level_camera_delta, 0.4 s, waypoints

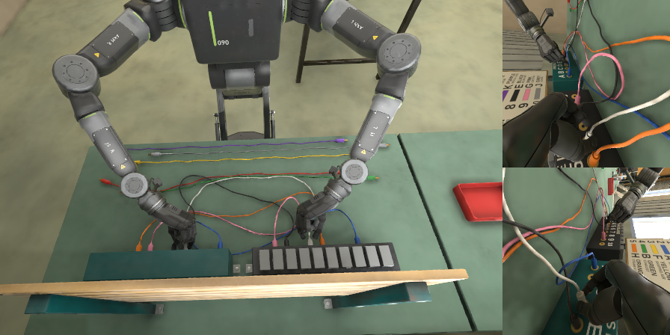R -213 748 174, 4 69 -72, 100 -1 5, 1, tips 16 35 124, 16 58 126, 6 45 62, -11 43 56, -22 42 50. L 147 748 203, -1 70 -72, 100 2 0, 9, tips 15 -30 124, 15 -64 126, 7 -43 74, -9 -41 66, -21 -39 59. Base. Camera 809, -3 87 50, 100 3 0

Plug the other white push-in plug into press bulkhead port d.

R500500500500500500507t500495500i498505500m500500500r500500500l501499501 L500500500500500500501t500501500i500500500m500500500r500500500l500500500 B500500500
